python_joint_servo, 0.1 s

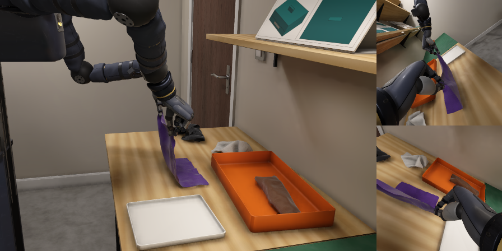R joints 87 45 -124 118 34 -45 105, 446 -125 183, -18 26 -95, 98 4 -18, 0, tips 16 40 125, 17 52 126, 6 45 63, -10 43 56, -22 42 51. L joints 13 29 -21 99 83 -74 -66, 438 103 182, 2 -34 -94, -6 94 -34, 0, tips 14 -40 125, 18 -53 126, 6 -45 63, -10 -43 56, -22 -42 51. Torso joints 872. Base. Camera 265 -1173 520, 20 94 -28, 98 -20 2
right.servo_j([1.512, 0.794, -2.172, 2.063, 0.597, -0.791, 1.833])
right.gripper.move(0.000)
right.move_thumb(0.016, 0.040, 0.125)
right.move_index(0.017, 0.052, 0.126)
right.move_middle(0.006, 0.045, 0.063)
right.move_ring(-0.010, 0.043, 0.056)
right.move_little(-0.022, 0.042, 0.051)
left.servo_j([0.230, 0.508, -0.368, 1.730, 1.452, -1.292, -1.148])
left.gripper.move(0.000)
left.move_thumb(0.014, -0.040, 0.125)
left.move_index(0.018, -0.053, 0.126)
left.move_middle(0.006, -0.045, 0.063)
left.move_ring(-0.010, -0.043, 0.056)
left.move_little(-0.022, -0.042, 0.051)
torso.move(0.872)
base.move(0.000, 0.000, 0.000)

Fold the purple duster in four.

right.servo_j([1.469, 0.800, -2.167, 2.071, 0.542, -0.803, 1.860])
right.move_thumb(0.017, 0.063, 0.115)
right.move_index(0.020, 0.031, 0.117)
right.move_little(-0.021, 0.041, 0.052)
left.servo_j([0.197, 0.511, -0.369, 1.736, 1.448, -1.274, -1.169])
left.gripper.move(0.001)
left.move_thumb(0.018, -0.064, 0.116)
left.move_index(0.020, -0.030, 0.116)
left.move_middle(0.006, -0.044, 0.063)
left.move_ring(-0.010, -0.044, 0.056)
left.move_little(-0.021, -0.041, 0.052)
